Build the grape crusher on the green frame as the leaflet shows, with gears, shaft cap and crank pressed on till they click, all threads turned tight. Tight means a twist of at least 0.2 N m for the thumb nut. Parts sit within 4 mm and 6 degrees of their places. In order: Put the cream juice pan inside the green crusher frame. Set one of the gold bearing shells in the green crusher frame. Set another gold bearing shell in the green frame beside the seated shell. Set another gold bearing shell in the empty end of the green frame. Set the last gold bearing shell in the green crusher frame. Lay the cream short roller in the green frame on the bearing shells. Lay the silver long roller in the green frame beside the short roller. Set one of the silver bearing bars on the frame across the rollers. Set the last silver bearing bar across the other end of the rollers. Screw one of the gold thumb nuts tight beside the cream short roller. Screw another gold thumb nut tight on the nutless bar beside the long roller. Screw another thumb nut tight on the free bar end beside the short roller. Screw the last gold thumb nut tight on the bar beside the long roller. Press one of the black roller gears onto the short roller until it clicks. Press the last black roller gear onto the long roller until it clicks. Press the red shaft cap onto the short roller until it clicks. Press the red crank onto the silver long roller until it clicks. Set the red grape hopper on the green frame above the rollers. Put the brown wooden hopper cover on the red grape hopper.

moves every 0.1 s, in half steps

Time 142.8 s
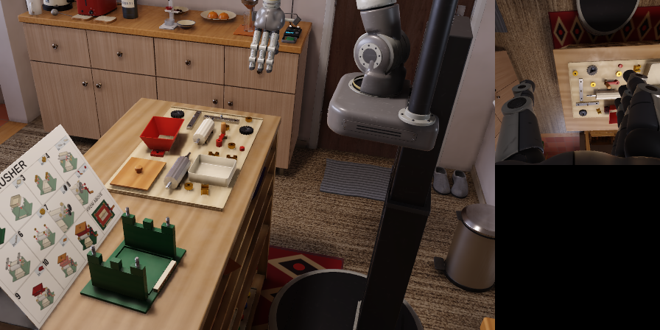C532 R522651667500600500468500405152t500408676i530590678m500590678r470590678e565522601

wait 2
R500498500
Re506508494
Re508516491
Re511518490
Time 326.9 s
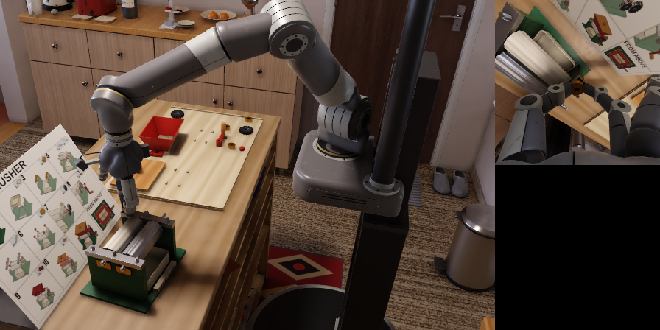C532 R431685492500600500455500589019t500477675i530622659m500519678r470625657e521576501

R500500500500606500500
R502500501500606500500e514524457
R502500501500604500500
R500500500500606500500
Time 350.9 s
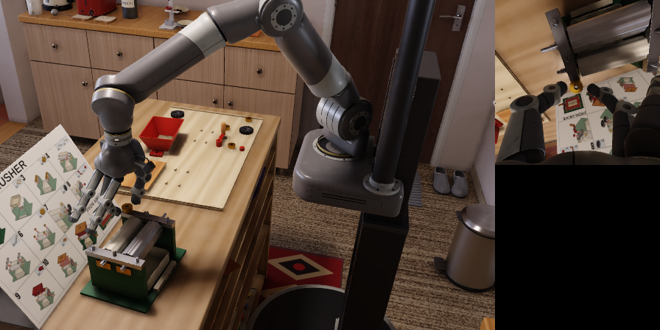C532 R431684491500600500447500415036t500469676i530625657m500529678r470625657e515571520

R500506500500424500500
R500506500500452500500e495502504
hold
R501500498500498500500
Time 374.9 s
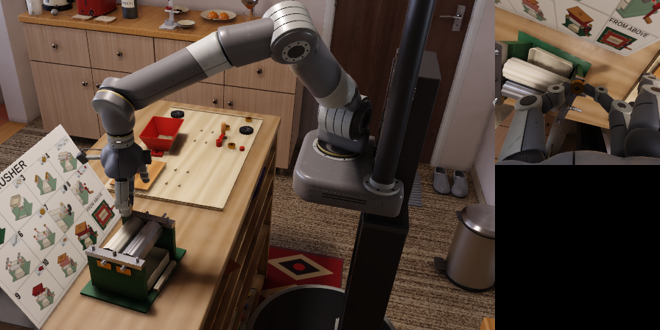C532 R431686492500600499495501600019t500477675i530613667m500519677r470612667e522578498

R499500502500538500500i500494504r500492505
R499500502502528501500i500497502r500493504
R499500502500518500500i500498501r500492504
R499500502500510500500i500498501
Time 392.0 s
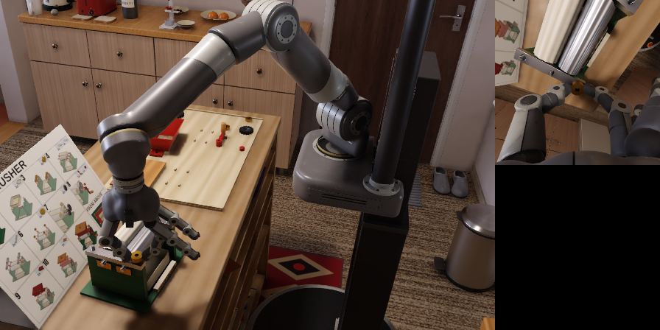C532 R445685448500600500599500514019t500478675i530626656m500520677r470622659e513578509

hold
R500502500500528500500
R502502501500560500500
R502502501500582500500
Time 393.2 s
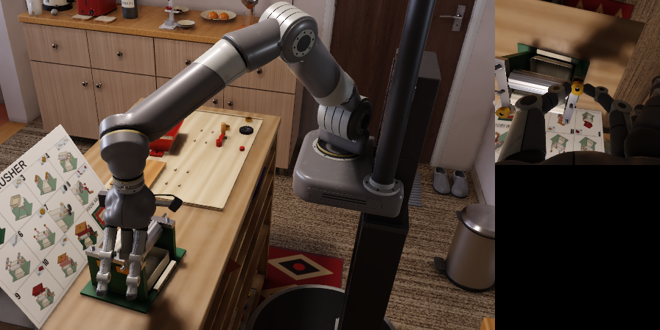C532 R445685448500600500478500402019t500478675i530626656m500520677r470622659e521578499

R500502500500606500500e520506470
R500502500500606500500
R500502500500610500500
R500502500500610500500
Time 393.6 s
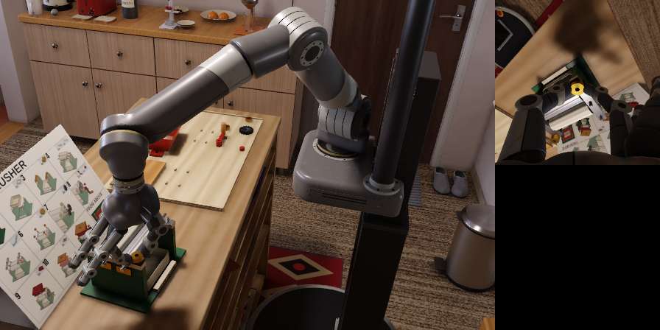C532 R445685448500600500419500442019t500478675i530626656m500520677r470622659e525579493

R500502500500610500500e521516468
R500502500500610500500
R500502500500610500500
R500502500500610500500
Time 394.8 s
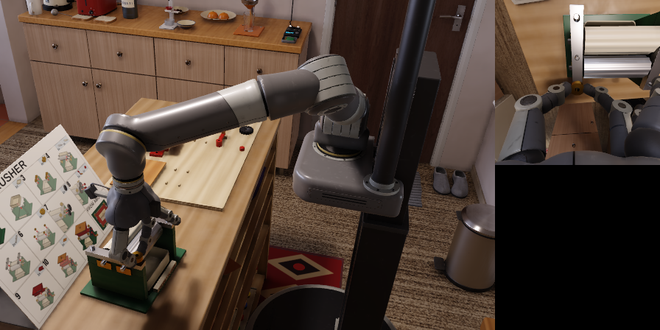C532 R445685448500600500537500593019t500478675i530626656m500520677r470622659e539595472

R501504503500610500500
R501502503500600500500e514544469
R501502503500582500500
R501502503500554500500
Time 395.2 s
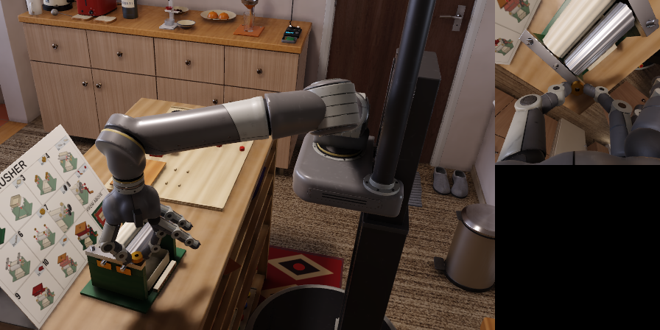C532 R445685448500600500591500542019t500478675i530626656m500520677r470622659e542603465

R499502502500524500500
hold
hold
Rt500513495m500479492r500503497
Rt500504499m500493498r500501499
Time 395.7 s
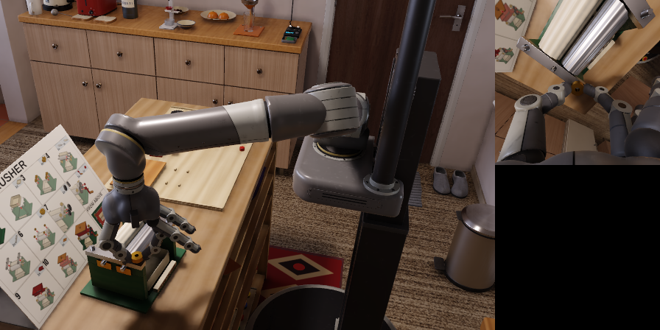C532 R445685448500600500595500532019t500478675i530626656m500520677r470623658e542605465

Rt500499500m500501500r500499500
Rt500498500m500502500r500499501
Rt500497500m500503500
R502502501t500496500m500503500
Rt500494500m500506500r500501500
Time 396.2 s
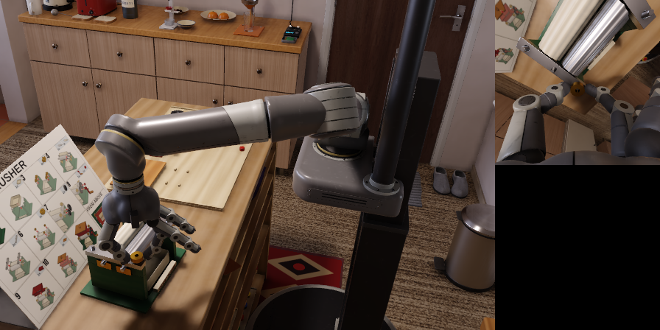C532 R445685448500600500595500532026t500474675i530626656m500524677r470623659e542605465

Ri500499501r500501499
Rr500501499
Rm500502501r500501499
Rr500503497
hold
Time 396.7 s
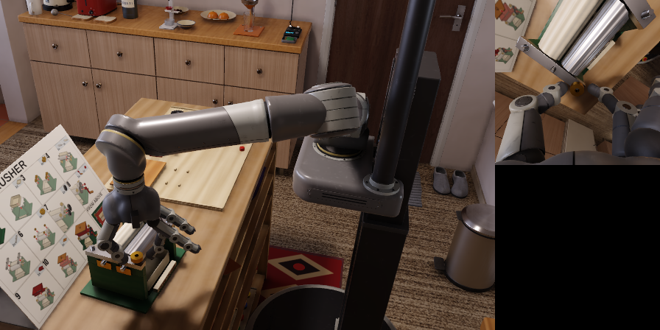C532 R445685448500600500595500532037t500469675i530625657m500529678r470622659e542605465

R500498500500496500500
R500496500500472500500t500499501r500504496
R499494502500442500500
R499494502500414500500
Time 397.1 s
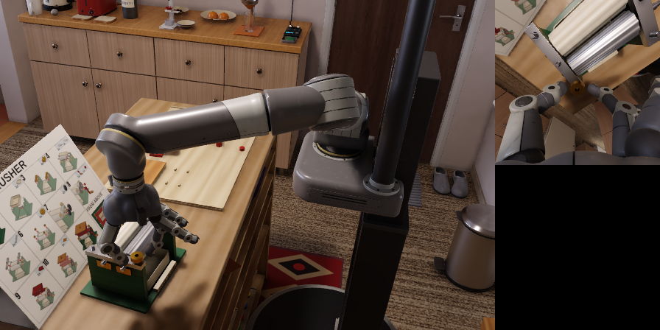C532 R445684448500600500580500560038t500468676i530625657m500529678r470622659e541602467

R500496500500396500500
R500498500500390500500
R500498500500390500500e484466530
R500498500500388500500
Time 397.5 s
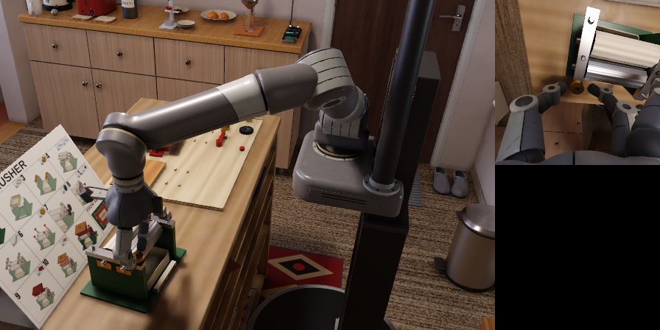C532 R445684448500600500518500598038t500468676i530625657m500529678r470622659e538593474

R500500500500388500500
R499498502500390500500
R499498502500390500500
R500500500500390500500e481480528
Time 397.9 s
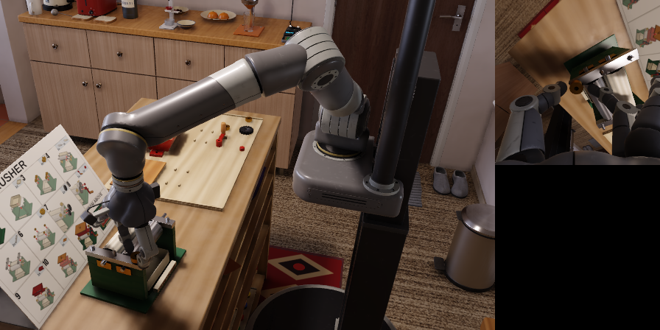C532 R445684448500600500428500570038t500468676i530625657m500529678r470622659e533585482

R501500498500390500500
R501500498500388500500
R500498500500390500500
R500498500501392498500
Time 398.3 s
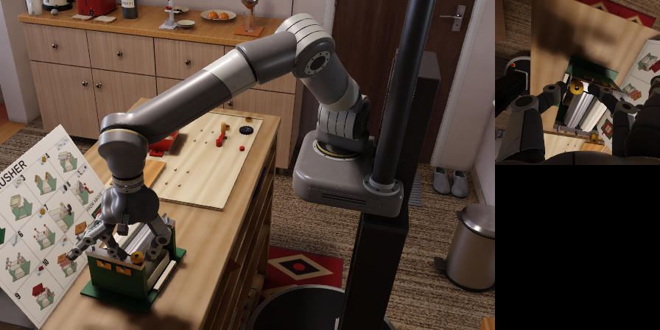C532 R445684448500600500400500501038t500468676i530625657m500529678r470622659e529581489

R498498499500394500500e481490524
R500500500500394500500
R503500499500394500500
R500500500500394500500
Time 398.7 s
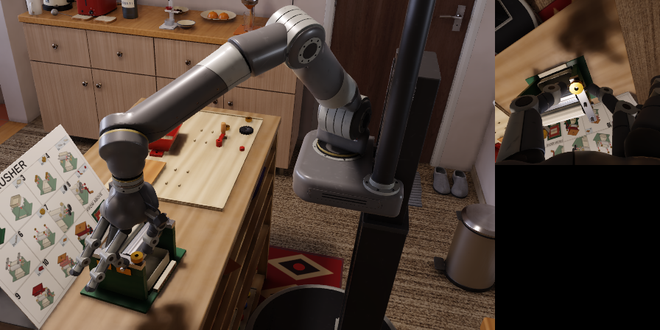C532 R445684447500600500440500420038t500468676i530625657m500529678r470622659e524579494

R500500500500394500500
R502500501500396500500e486496520
R502498501500396500500
R502500501500394500500
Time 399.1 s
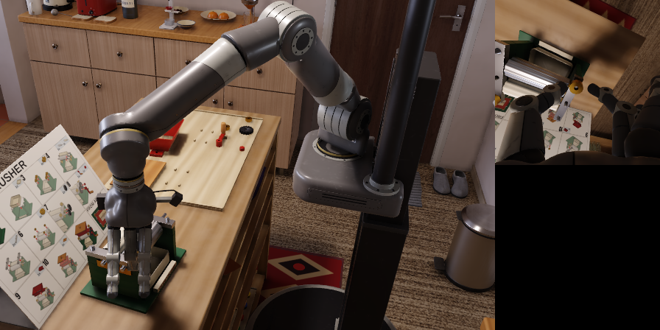C532 R445684447500600500517500402038t500468676i530625657m500529678r470622659e520578500

R500502500502394501500
R502504501502404501500
R502504501500420500500
R501504503500446500500
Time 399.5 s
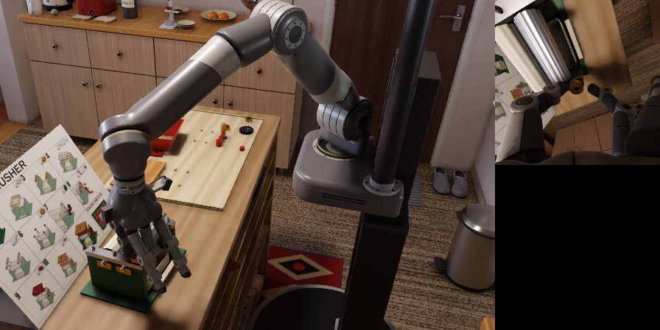C532 R445685447499600500573500431038t500468676i530625657m500529678r470622659e517577505

R499502502500478500500
R501502498
R501502498501500498500
hold
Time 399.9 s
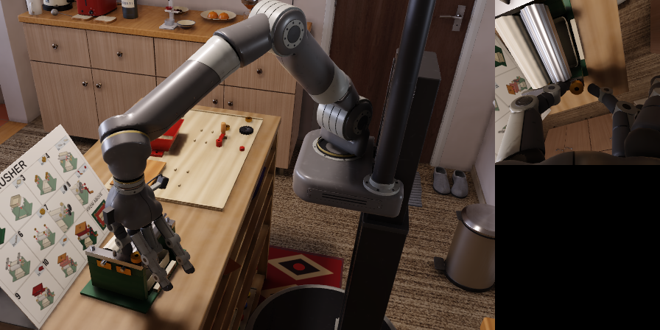C532 R445685447500600501579501439038t500468676i530625657m500529678r470622659e516577505

hold
Rt500506500m500494500r500503497
R502502501
Rt500506500m500494500
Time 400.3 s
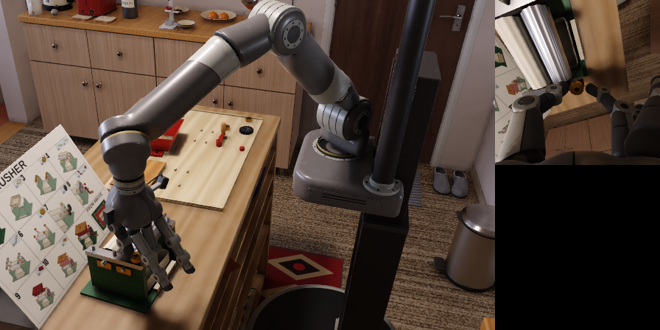C532 R445685448500600501579501439028t500473676i530625657m500525678r470622660e516578505

Rt500506500m500494500r500503497
Rt500506500m500494500
Rt500500499m500494500
Rt500504498m500495498
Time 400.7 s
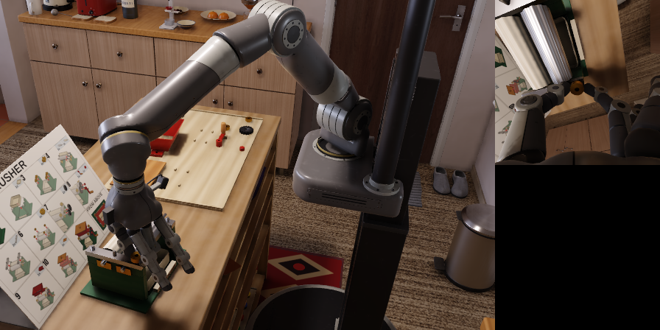C532 R445685448500600501579500439022t500475676i530625657m500520679r470621661e516578505

Rt500511496i500495504m500484494r500501499
Rt500519493i500493506m500475488r500497502
Rt500521492i500492506m500472487r500494505
Ri500492506m500472487r500493505
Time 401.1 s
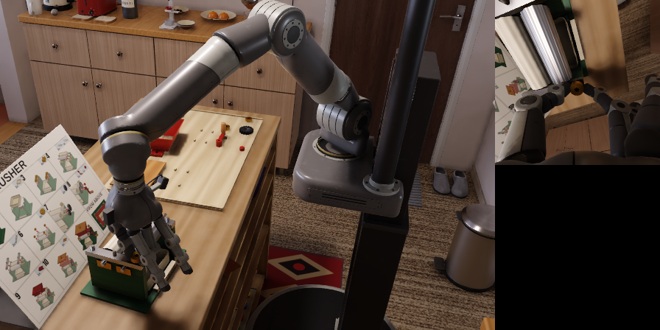C532 R445685448500600501579500439019t500477676i530617663m500519678r470614666e516578505

Ri500492506r500495503
Ri500492505r500496503
Ri500492505r500493504
Ri500492505
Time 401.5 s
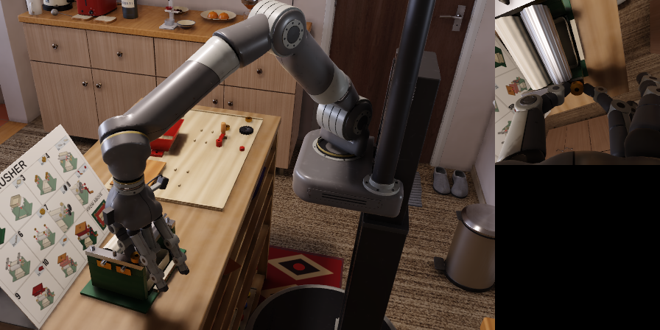C532 R445685448500600501579500439019t500477676i530608669m500519678r470607671e516578505

Ri500492504r500496502
Ri500492504r500495502
Ri500493504r500495503
Rr500494503
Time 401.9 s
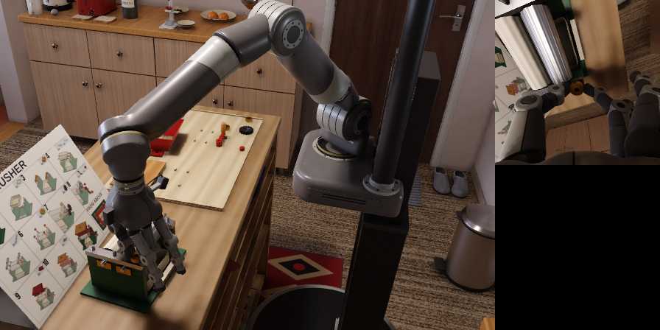C532 R445685448500600501579500439019t500477676i530599674m500519678r470600674e516578505

Ri500496503r500495502
hold
Ri500511494r500511494
Rr500511494
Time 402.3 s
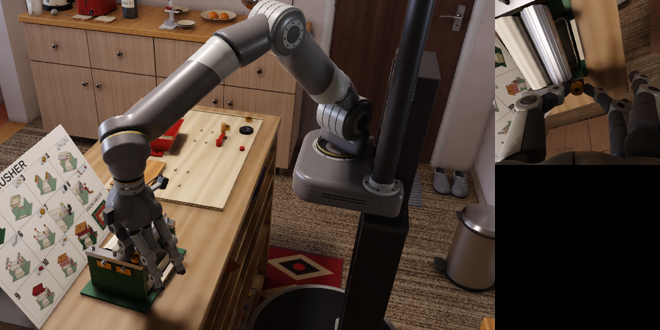C532 R445685448500600501579500439019t500477676i530602673m500519678r470602673e516578505

Ri500511493r500511493
Ri500511493r500511493
Ri500511493r500511493
Ri500511492r500511492
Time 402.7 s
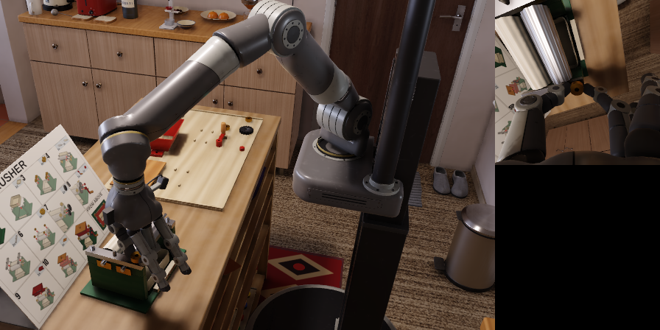C532 R445685448500600501579500439019t500477676i530616664m500519678r470616664e516578505

Ri500510492r500510492
Ri500508493r500509492
hold
hold
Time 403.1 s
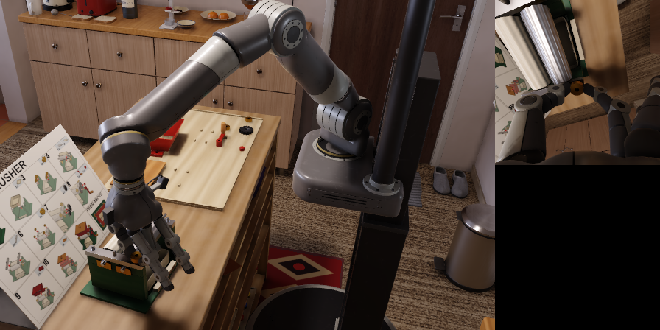C532 R445685448500600501579500439019t500477676i530625657m500519678r470625656e516578505

R500498500500530500500e509498489
R500498500500562500500
R500500500499584502500
R500498500499600502500
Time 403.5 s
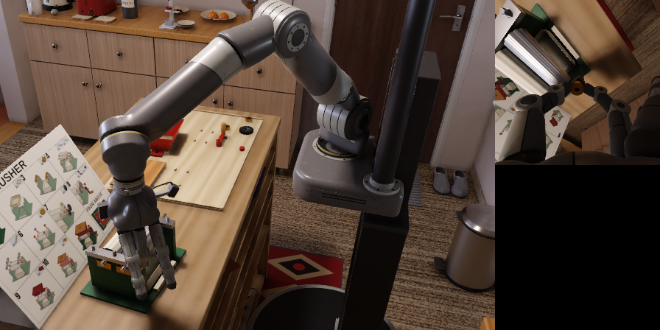C532 R445685448500600500539500408019t500477675i530625656m500519678r470626655e518577502

R500498500500606500500
R500498500500606500500e521506473
R500498500500606500500
R500498500500606500500
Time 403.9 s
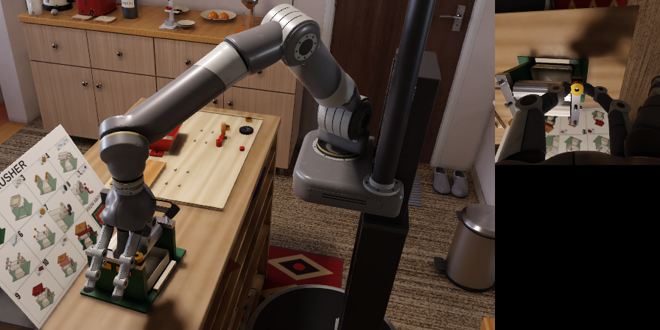C532 R445685447500600500458500409019t500477675i530625656m500519678r470626655e522579497

R500498500500606500500
R500498500500606500500e522508471
R500498500499608502500
R499498502500606500500
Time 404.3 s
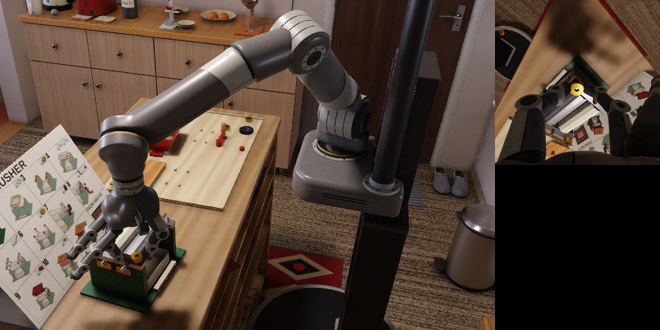C532 R445685448500600500405500469019t500477675i530625656m500519678r470626655e526580491

R499498502500608500500
R502498501500610500500
R502498501500610500500e524518468
R501500503500612500500
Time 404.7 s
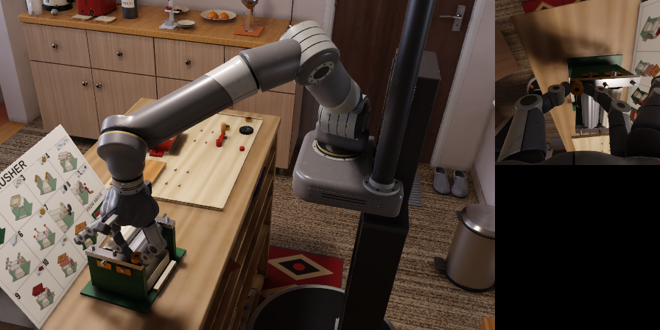C532 R445685448500600500409500542019t500477675i530625656m500519678r470626655e531584485

R502498501500612500500
R502498501500612500500
R502498501500612500500e521528464
R502498501500612500500
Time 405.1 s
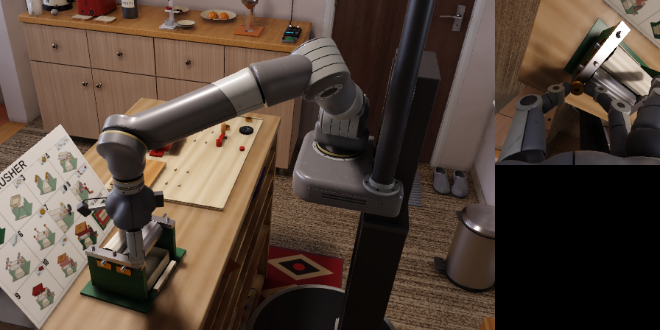C532 R445685448500600500485500599019t500477675i530625656m500519678r470626655e536589477

R502498501500612500500
R502498501500610500500
R502498501500610500500e519542465
R502498501500612500500
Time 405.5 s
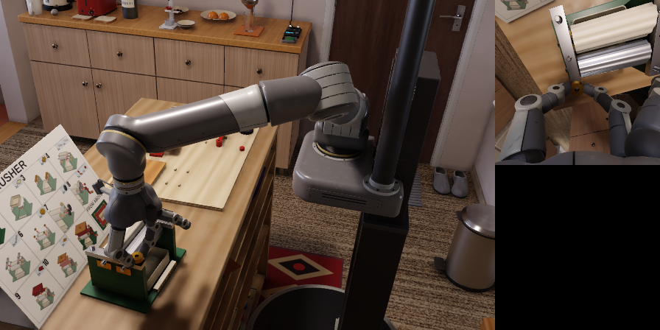C532 R445685448500600500566500575019t500477675i530625656m500519678r470626655e540597470

R502498501500602500500
R502498501500582500500
R502498501500554500500
R502498501500524500500
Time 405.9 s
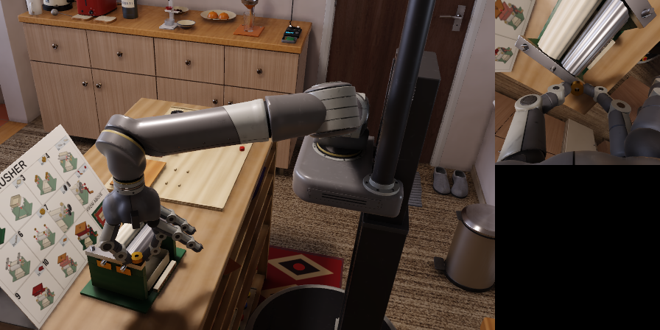C532 R445685448500600500595500530019t500477675i530625656m500519678r470626655e542605465

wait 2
Rt500515495i500501499m500478491
Rt500505499i500501500m500492498
Rt500499500m500501500
Rt500498500i500499501m500502500
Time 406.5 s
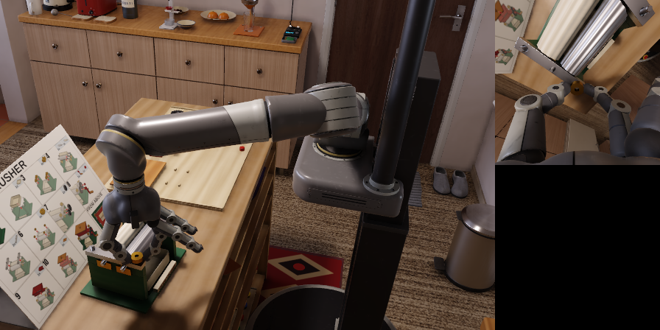C532 R445685448500600500595500530021t500475676i530627655m500520679r470626655e542605465

Rt500497499i500499501m500503499
Rt500497499i500501499m500504499
Rt500493500i500501499m500508500r500499501
Rt500495500
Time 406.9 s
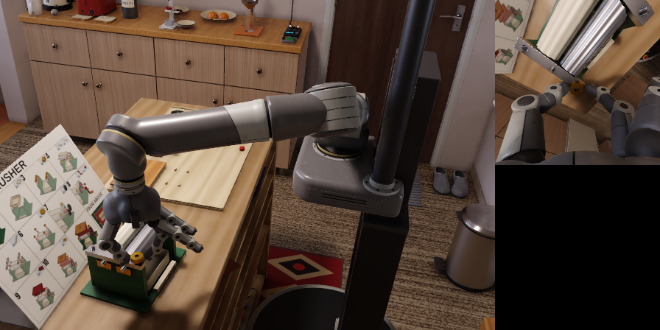C532 R445685448500600500595500530030t500471676i530625657m500525678r470626655e542605465

Rt500497500
Rr500499501
Ri500501499
hold
R500498500500496500500
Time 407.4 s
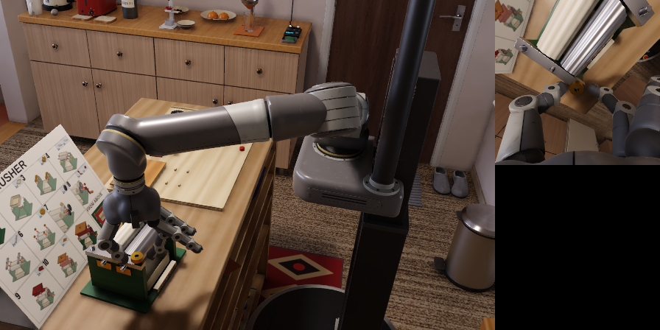C532 R445685448500600500595500530037t500469676i530624658m500529678r470625657e542605465

R499496502500472500500
R499496502500442500500
R499496502500416500500
R499496502500400500500
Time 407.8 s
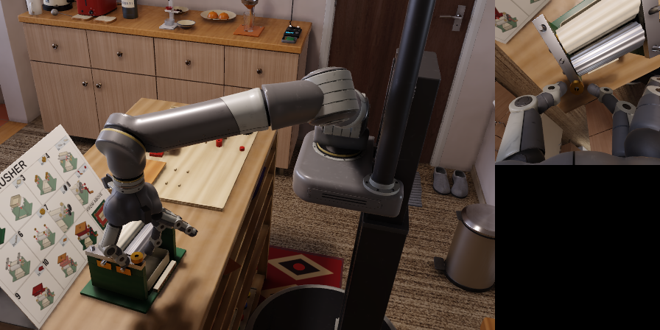C532 R445684448500600500569500573037t500469676i530624658m500529678r470625657e541599468

R499496502500392500500e487462530
R499498502500390500500
R498500499500392500500
R498498499500392500500
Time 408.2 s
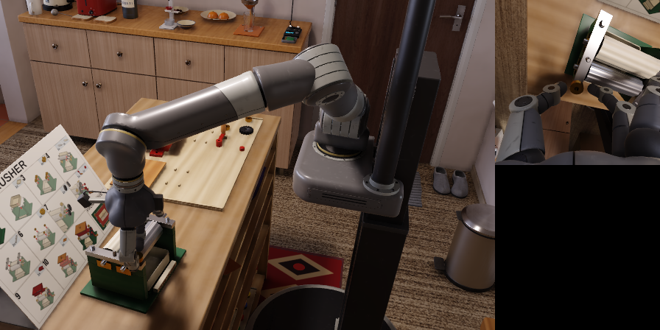C532 R445684448500600500491500600037t500469676i530623658m500529678r470625657e537591475

R500498500500390500500
R500498500500390500500e483476529
R500500500500392500500
R501500498500392500500
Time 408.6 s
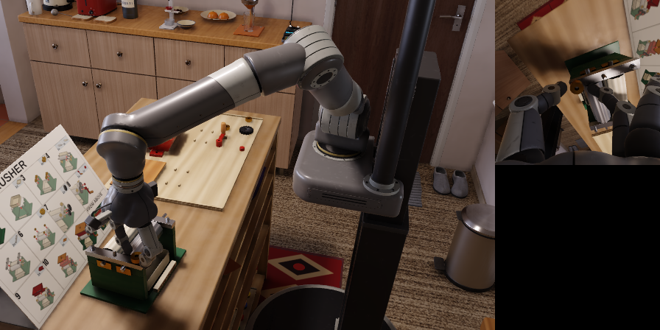C532 R445684448500600500419499558037t500469676i530623658m500529678r470625657e532585482

R500498500500392500500
R500498500500392500500
R500500500500392500500e480488526
R500500500501390498500
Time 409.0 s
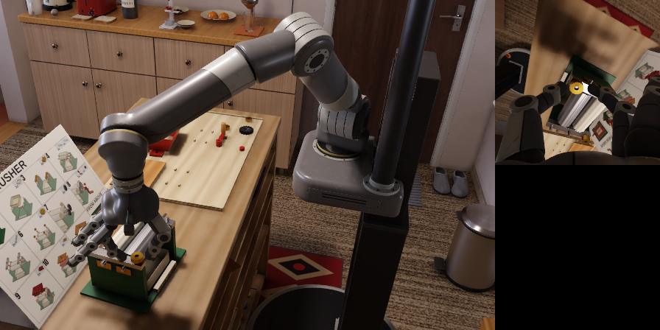C532 R445684448499600500403500477037t500469676i530623658m500529678r470625657e528581489

R500500500501390498500
R500498500500392500500
R500498500500392500500
R503500499500392500500e485494521
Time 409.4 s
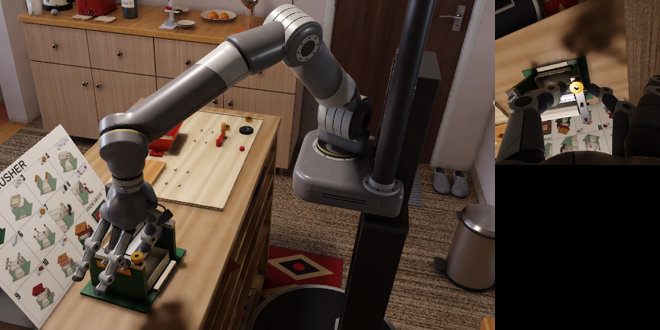C532 R445684447500600500453500412037t500469676i530623658m500529678r470625657e523579496

R501500498500394500500
R502500501500396500500
R501500503500396500500
R502502501501398498500
